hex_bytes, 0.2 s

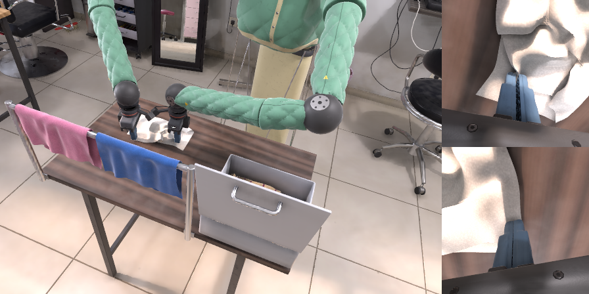R -260 879 942, 2 100 3, -10 3 -99, 0. L -88 878 943, 0 100 -1, 17 1 99, 2. Camera 1653, 7 69 72, 100 -10 0

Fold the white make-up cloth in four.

8027F272C800800800F5B800800800800800800F5F
